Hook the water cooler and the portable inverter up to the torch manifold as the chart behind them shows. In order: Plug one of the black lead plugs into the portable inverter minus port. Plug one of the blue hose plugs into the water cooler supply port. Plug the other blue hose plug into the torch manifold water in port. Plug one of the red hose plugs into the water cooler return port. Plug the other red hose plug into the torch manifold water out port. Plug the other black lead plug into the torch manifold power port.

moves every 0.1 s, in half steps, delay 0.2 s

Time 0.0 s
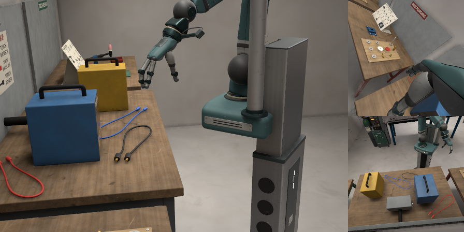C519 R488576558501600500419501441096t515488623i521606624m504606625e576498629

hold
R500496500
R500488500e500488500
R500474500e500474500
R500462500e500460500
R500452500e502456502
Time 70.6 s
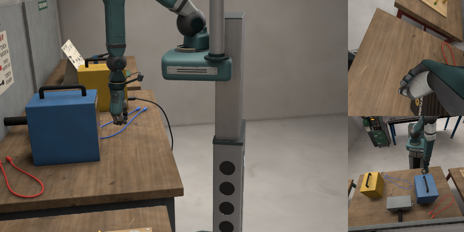C519 R444631615511583554473555421003t515538624i521555625m504556626e458484618

R432510387486504514500
R423510392484514515500
R416510400480524515500
R410510404478532516500
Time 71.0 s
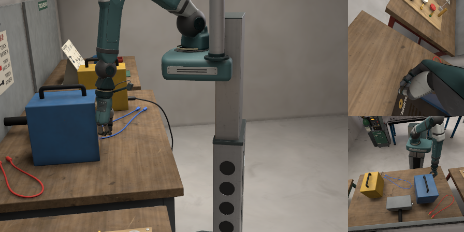C519 R432632595503587549469548418003t515538624i521555625m504556626e458490608

R403510410474538514500
R398512415472542512500
R395514421470544513500
R395516425467546511500
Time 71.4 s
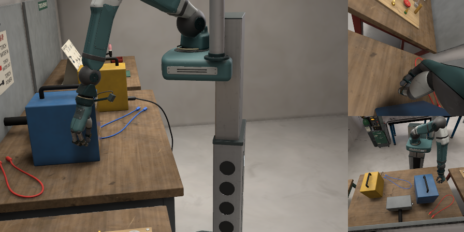C519 R410635573505595532443529423003t515538624i521555625m504556626e454498604

R394520429465546509500
R393524434463546510500
R396532439463544508500
R405540448465540507500
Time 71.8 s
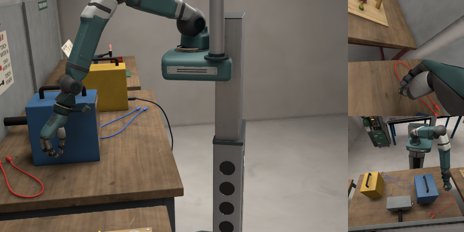C519 R391638560506599511422512438003t515538624i521555625m504556626e449512602

R429548462473528506500
R456546478483518505500
R478530491490510503500
R491512497
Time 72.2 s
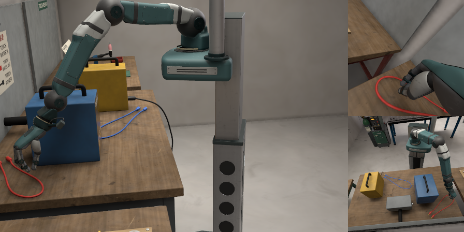C519 R373648549503599489409498459003t515538624i521555625m504556626e445529601

hold
hold
R500520502500500500500
R500540502
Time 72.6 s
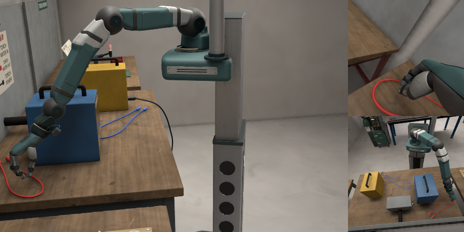C519 R372649549501599487408496460003t515538624i521555625m504556626e444531601

R504552501
R508550501
R527534502500498500500
R543514502500496500500
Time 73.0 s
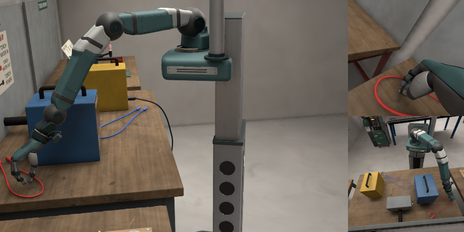C519 R373657549502599487408497460003t515538624i521555625m504556626e444540601

R553502500500494500500
R557500501500494500500
R567500500500494500500
R577502500500492500500
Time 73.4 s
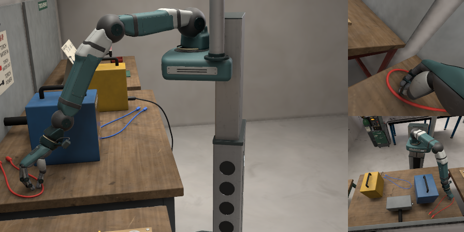C519 R383660549502599487410496457003t515538624i521555625m504556626e446536598

R585502503500492500500
R589500502500490498500
R594500504502490498500m500500499
R594502504500490498500
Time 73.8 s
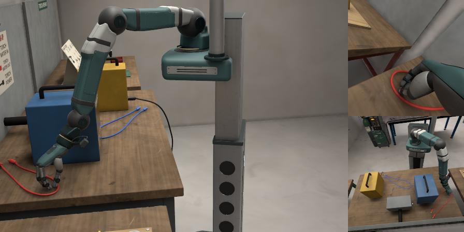C519 R399660550502599487412496452002t515538624i521555625m504556626e449529595

R594500506500490500500
R594500506500488498500
R592500506500490498500m500500501
R594502506497490496500
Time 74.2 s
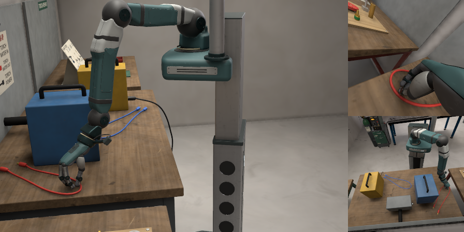C519 R416660551503599487416496446002t515538624i521555625m504555625e454524590

R594502508497492496500
R592500508497494494500
R592500508495494493500
R592500508495496493500
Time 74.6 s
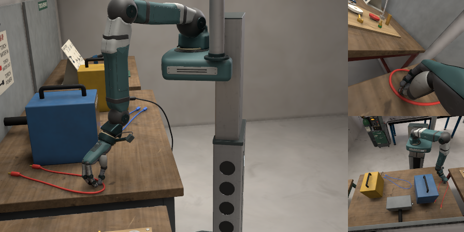C519 R438660553506599486420497441002t515538624i521555625m504555625e459522585

R593500510495496493500t500500501
R593500510495496491500
R593502510495494491500
R593502510495494491500
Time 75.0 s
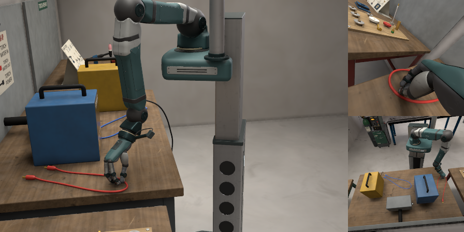C519 R454660555511598482421498438002t515538625i521555625m504555626e467522579

R593500512495492491500
R593500512495492491500t500500499
R593502512497490490500
R595502512497488490500
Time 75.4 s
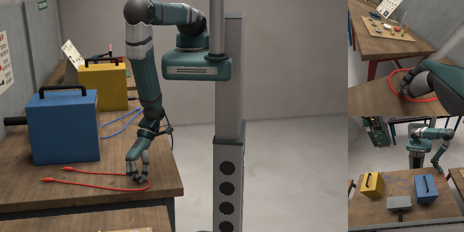C519 R473660557517596480424500435002t515539625i521555625m504555626e476524573

R593502512497486490500t500499500
R589500513497486492500
R575500511497488494500t500498500
R556500506499490496500
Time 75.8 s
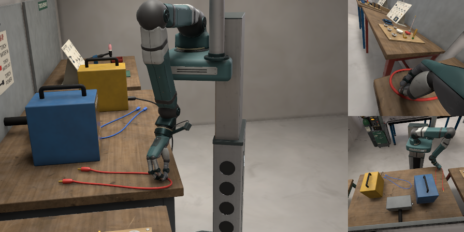C519 R493660560525594479431503428001t515539624i521555625m504555625e488527567

R527490502
R502476500500500498500m500501500
R490456498498504498500t500500501
R490454498500504500500
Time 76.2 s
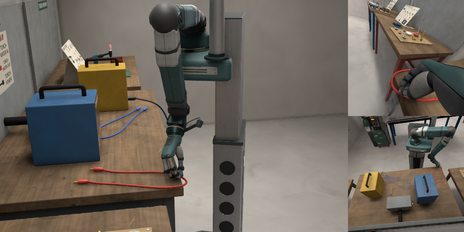C519 R500658561528594480434504425003t515537624i521555625m504555626e493526566

R496472499500502500500t500501500
R500492500m500499500
R500500500
hold
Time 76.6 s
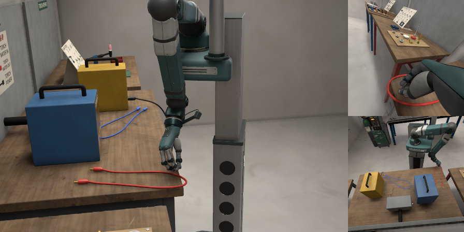C519 R498652560528594479433503426003t515538624i521555625m504556625e492519567

R498498500t500496500i500504500m500504500
R483492497504504499500
R465484493510506500500
R444464490516508502500
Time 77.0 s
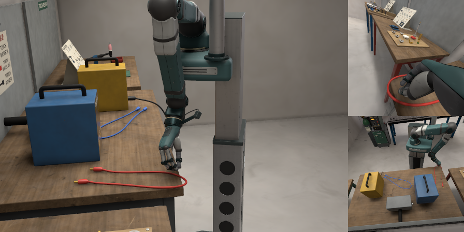C519 R497651560528594479432504427008t515536624i521558625m504558625e491518568

R432442492518506501500
R429418497521504503500
R432402502521502503500
R440392505517500503500
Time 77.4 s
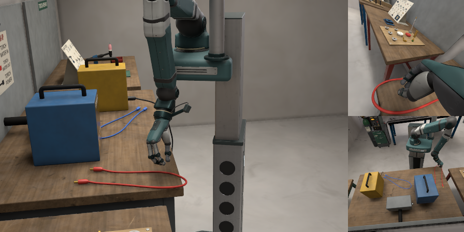C519 R483637559526596492428513431010t515534624i521559625m504559625e485499578

R449388510514498502500
R459384510512498502500
R470388513509496503500
R480402513507496503500
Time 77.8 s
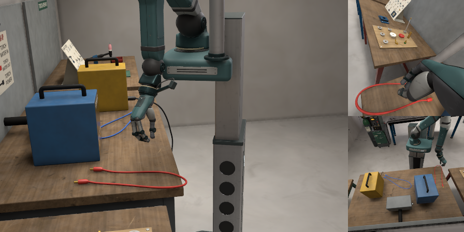C519 R473614561524597501429519432010t515534624i521559625m504559625e488475598

R487424510
R493456505
hold
hold
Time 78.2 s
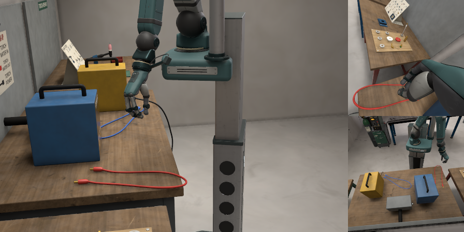C519 R471601563523597503429519432010t515534624i521559625m504559625e495464613

hold
hold
R500506502e500506500
R500518500e500520500
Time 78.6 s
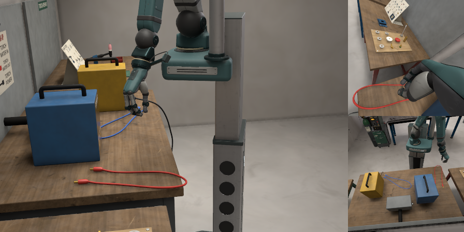C519 R471601563523597503429519432010t515534624i521559625m504559625e495464613

R500534500e500534500
R500546500e497544496
R500552500e495548493
R500552500e495548493
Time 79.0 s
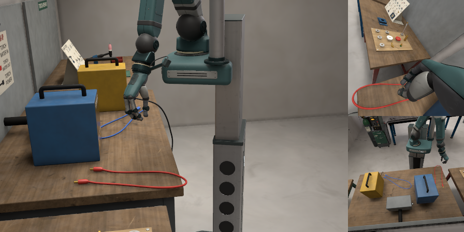C519 R471608563523597503429519432010t515534624i521559625m504559625e495470613

R500546500e498546498
R500542500e500544502
R500542502e500542502
R500542502e500542500
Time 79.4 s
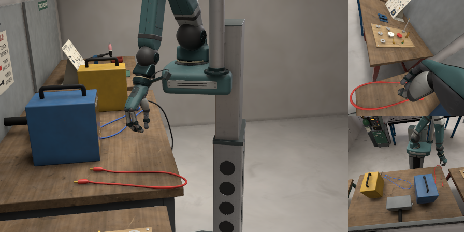C519 R471619563523597503429519432010t515534624i521559625m504559625e494480612

R500542500e500542500
R500542500e500542500
R500542500e500542502
R500542502e500544502
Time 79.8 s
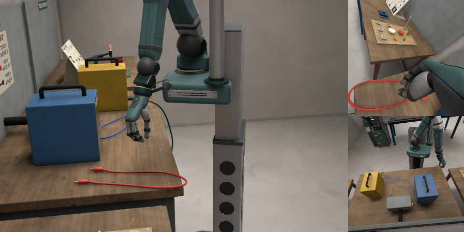C519 R471628563523597503429519432010t515534624i521559625m504559625e494489612

R500540500e503542504
R500532500e505538509
R500520500e506526511
hold
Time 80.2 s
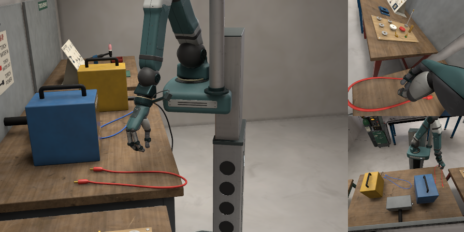C519 R471635563523597503429519432010t515534624i521559625m504559625e495497612

hold
hold
hold
hold
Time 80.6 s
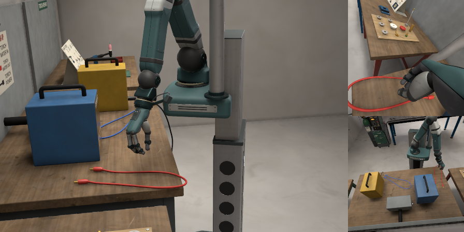C519 R471636563523597503429519432010t515534624i521559625m504559625e495499613

B498500504
B490500513
R500500500 B479500528
B467499544
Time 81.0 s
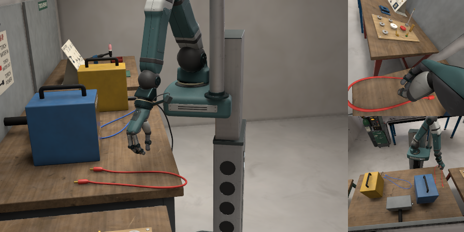C519 R473636562524597504430519431010t515534624i521559625m504559625e497499613

R506498499500498502500 B457498558
B449497567
B445496572
B443496575
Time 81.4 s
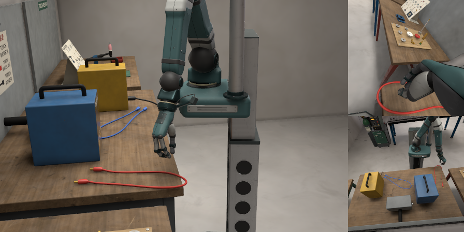C519 R503636552522597507442519421010t515534624i521559625m504559625e518499606

B443496573
B447497568
B453497560
B462498549
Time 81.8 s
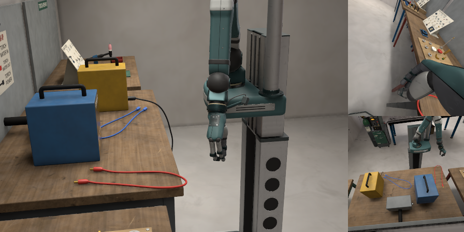C519 R546636545520597512460519410010t515534624i521559625m504559625e549499601

B473499535
R496502501 B485499519
B494499503
R496500499 B497499488
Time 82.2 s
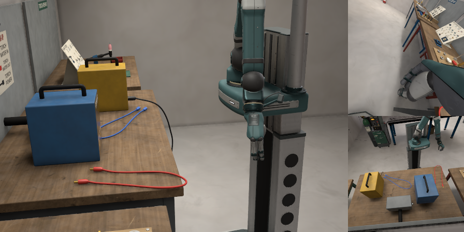C519 R569636546518597514470519406010t515534624i521559625m504559625e566499602

B493500475
R500500502500502500500 B489500462
R502500502 B484500449
B482500439
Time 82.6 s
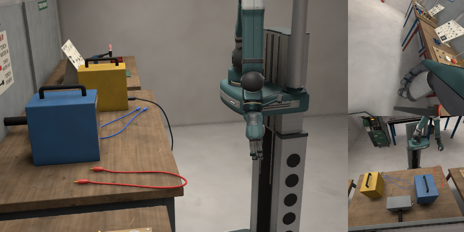C519 R565636548519597513464519409010t515534624i521559625m504559625e566499603

R498500500 B479501429
B477501423
B475501419
B475502417
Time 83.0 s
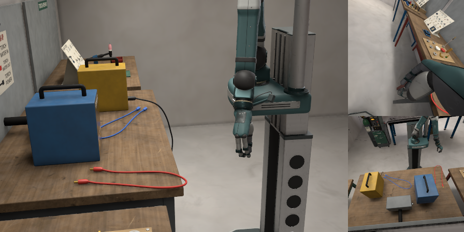C519 R554636556522597508445519419010t515534624i521559625m504559625e567499609

B475502416
B476502421
B478501428
B481501435
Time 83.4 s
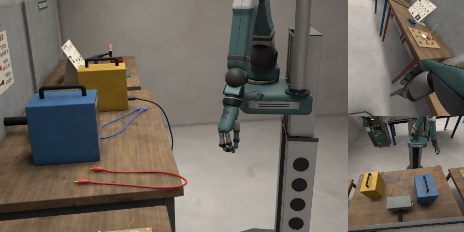C519 R544636566523597503428519433010t515534624i521559625m504559625e569499615

B484501445
B487501457
R500500500 B491500471
B495500485
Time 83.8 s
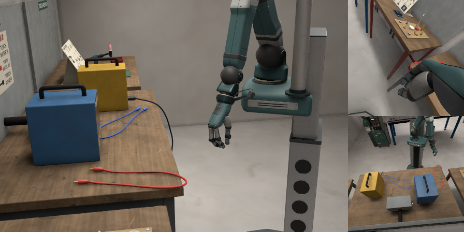C519 R539636574523597500420519443010t515534624i521559625m504559625e571499619

R500500498 B502500495
B512500499
B525500498
B538500495
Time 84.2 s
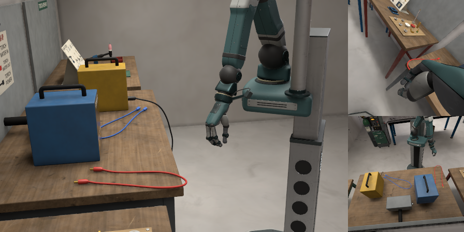C519 R537636576523597499418519446010t515534624i521559625m504559625e570499621

B549500492
B557500490
B563500488
B567500487
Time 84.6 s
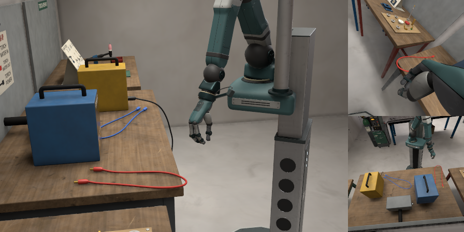C519 R518636585523597499417519448010t515534624i521559625m504559625e552499629

B568499486
B566499485
B562500487
B555500490
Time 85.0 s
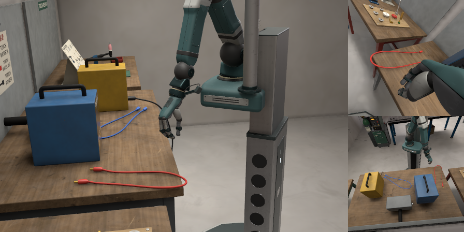C519 R487636602523597497415519451010t515534624i521559625m504559625e526499643

B546500490
B534500492
B522500495
B510500497
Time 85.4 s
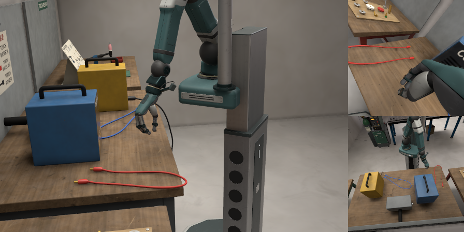C519 R470636612523597497414519453010t515534624i521559625m504559625e508499653

hold
hold
R491484491500500500500
R480466487
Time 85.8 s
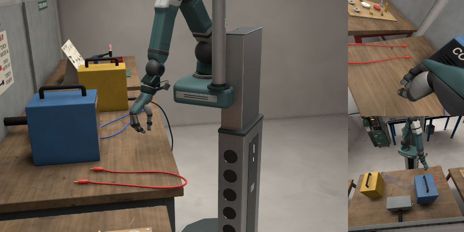C519 R469636612523597497413519454010t515534624i521559625m504559625e506499654

R469446499504502499500
R465438522508504497500
R467452564513506494500
R473478599515510492500
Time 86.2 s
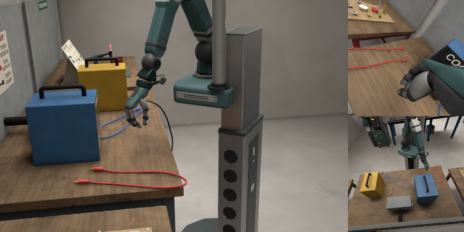C519 R463625614525597500413522456010t515534624i521559625m504559625e511495660

R478498621517512491500
R481508626515514492500
R484512630513516492500
R484514630513516490500
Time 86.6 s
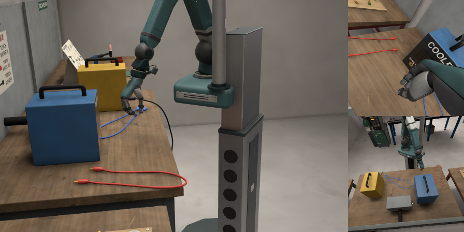C519 R459624637531595507411531467010t515534624i521559625m504559625e513493668

R486514632511518490500
R486516634509520493500
R488514635507522495500
R491514637506522497500
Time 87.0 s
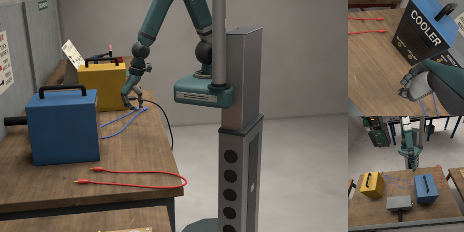C519 R457626659537593508410538480010t515534624i521559625m504559625e510493675

R495516636506524499500
R497516636506524499500
R497516638506524501500
R499514638507522505500
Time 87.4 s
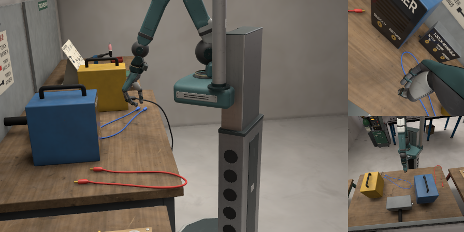C519 R456629684540592505408540497010t515534624i521559625m504559625e507494683

R503514637507522507500
R505514637509520507500
R507516635509518509500
R507514635511518508500
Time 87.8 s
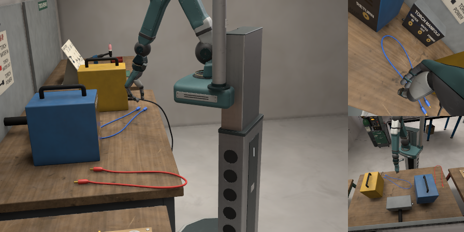C519 R456632710537593503408537513010t515534624i521559625m504559625e504496693

R508516632513516508500
R508518632513514508500
R508522630515512508500
R508526628515510506500
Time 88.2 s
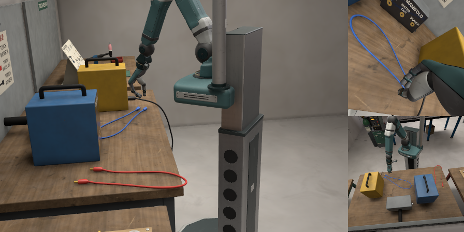C519 R456635736533594506408530527010t515534624i521559625m504559625e502500704

R509536612515506506500
R508546592513504504500
R507548562509502503500
R505542534504502501500
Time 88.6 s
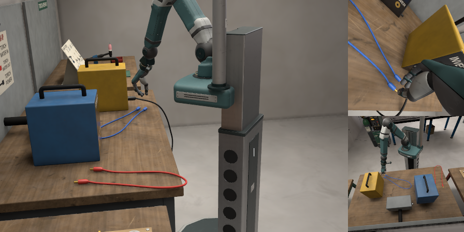C519 R457642758530595512409524534010t515534624i521559625m504559625e498507717

R504526514
R501510504502500502500
hold
hold
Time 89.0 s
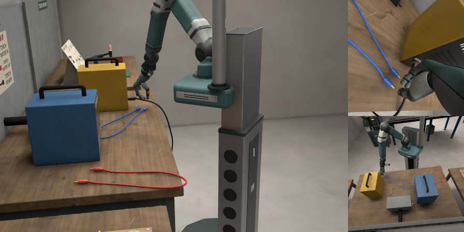C519 R458648763529595514409523535010t515534624i521559625m504559625e496511722

R496512488500496498500
R492526475500490498500
R491540469499488496500
R491550471499490496500
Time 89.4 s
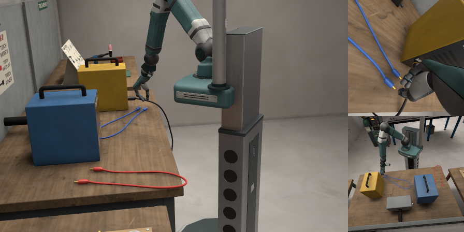C519 R457650760530594515408524532010t515534624i521559625m504559625e494512722

R493546483500494498500
R497538490
R499520496501504506500
R503508495504510512500
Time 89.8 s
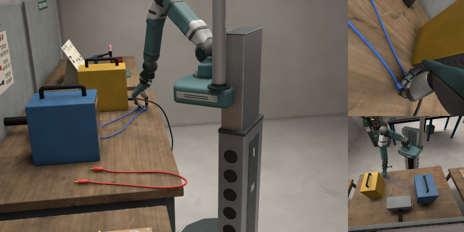C519 R456659757530594516407525528010t515534624i521560626m504559625e488518724

R506504497507514517500
R508504497508518523500t502503500
R510502497508522527500
R510502497509524529500t503503500
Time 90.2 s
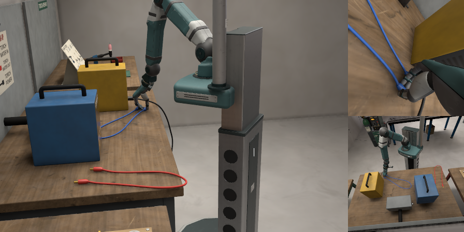C519 R456660756521596518408514537013t513532625i521560625m504560625e488519725

R510502498498530527500t503504499
R510502500487534522500t503504499
R508502501484532517500t503504499i501499500
R508502499488526512500t503502499i501500499m500501499
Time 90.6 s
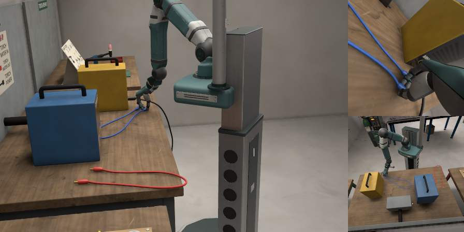C519 R457660756507599514417498555012t514533625i521561626m504560626e488521727

R506506499493514507500
R502510500496506503500
R500510500t502501499i499500500
R502512500i499499500m500499500
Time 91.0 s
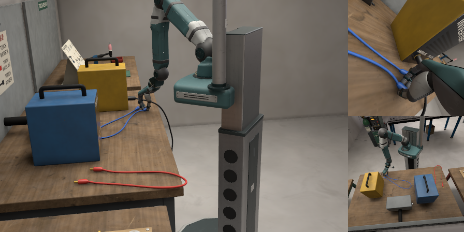C519 R458661755502600508424496565014t516533624i522562625m504562625e488521728

Rt500501500i499500500m500501500
Rt500505499i500496499m500499500
Rt500511497i500492497m500496498
Rt501518494i499487495m500493497
